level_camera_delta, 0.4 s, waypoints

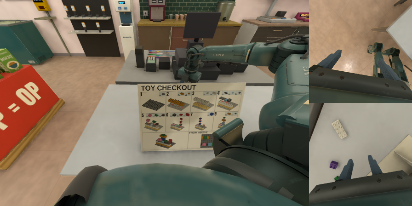R 183 392 511, -1 100 0, 77 1 -64, 45. L -462 254 -69, 0 100 0, 88 0 48, 110. Base. Head -29 45. Camera 501, 0 70 71, 100 0 0

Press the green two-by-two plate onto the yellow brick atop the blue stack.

R500500500 L500500500 B483491581 E501500
